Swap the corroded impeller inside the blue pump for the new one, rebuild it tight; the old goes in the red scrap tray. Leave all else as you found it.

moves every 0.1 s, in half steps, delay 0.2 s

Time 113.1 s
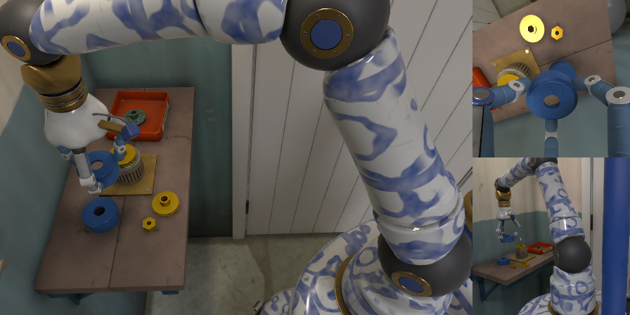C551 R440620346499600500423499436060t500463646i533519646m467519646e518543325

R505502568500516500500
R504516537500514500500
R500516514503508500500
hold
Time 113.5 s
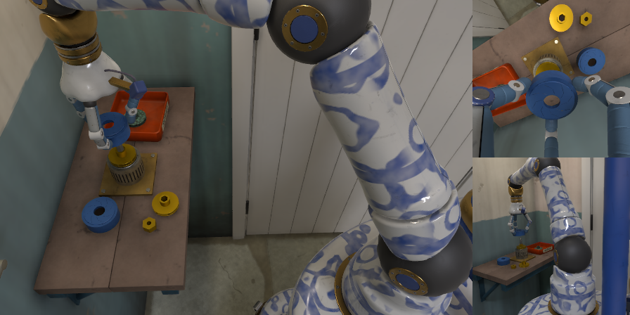C551 R442619364500600499416499446060t500463646i533519646m467519646e516547332

R501500499
hold
R500500500
R500512500
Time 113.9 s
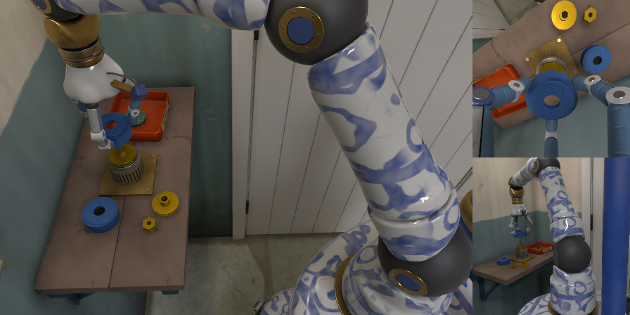C551 R442620364500600500415500447060t500463646i533519646m467519646e516547332

R501524499
R501536499
R501544499
R500546500
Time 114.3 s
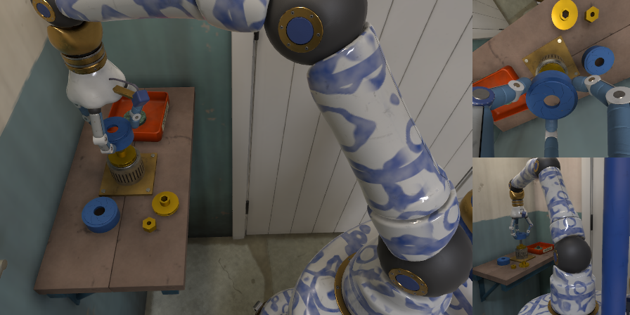C551 R442625364500600500415500447060t500463646i533519646m467519646e516547333

R500544500
R501536499
R500526500
R500518500i480490494
